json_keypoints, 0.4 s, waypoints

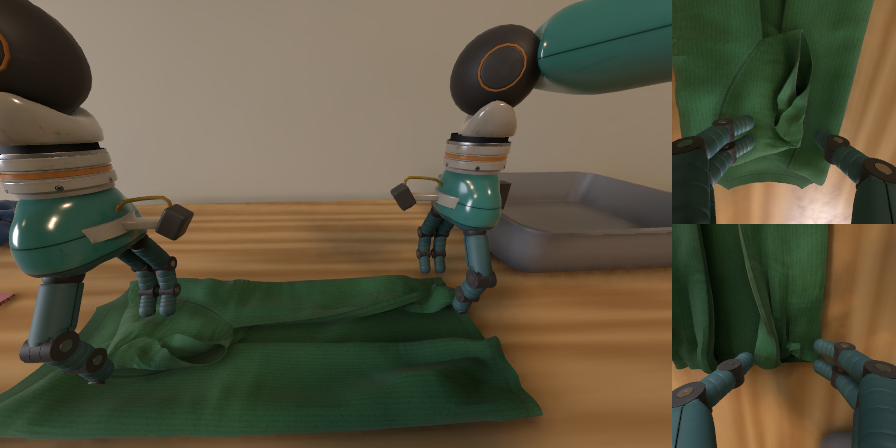R 439 -167 39, -5 0 -100, 100 0 -5, 60, tips 0 -39 145, 12 38 146, -12 38 147. L 378 192 42, -8 0 -100, -100 1 8, 60, tips 0 39 145, 12 -38 146, -12 -38 146. Base. Head -3 27. Camera 199 -5 247, 89 -5 -45, -6 -100 0
{"right": {"points": [444.3, -166.9, 158.9, 399.0, -166.8, 40.8, 478.7, -166.7, 37.2], "thumb": [0.0, -39.2, 145.4], "index": [11.5, 37.6, 146.2], "middle": [-11.5, 37.7, 146.7]}, "left": {"points": [387.0, 192.2, 161.8, 337.9, 192.5, 45.3, 417.4, 192.1, 39.1], "thumb": [0.0, 38.9, 145.2], "index": [11.5, -37.9, 146.4], "middle": [-11.5, -38.1, 146.5]}, "base": [0.0, 0.0, 0.000], "head": [-0.060, 0.464]}

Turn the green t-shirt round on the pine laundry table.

{"right": {"points": [431.8, -167.4, 162.9, 376.5, -166.7, 49.0, 456.7, -166.6, 38.7], "thumb": [0.0, -39.6, 145.0], "index": [11.5, 37.7, 146.1], "middle": [-11.5, 38.2, 146.2]}, "left": {"points": [403.0, 188.3, 165.3, 341.7, 189.2, 54.5, 420.9, 188.8, 40.0], "thumb": [0.0, 39.0, 145.1], "index": [11.5, -38.7, 146.1], "middle": [-11.5, -38.2, 147.0]}}
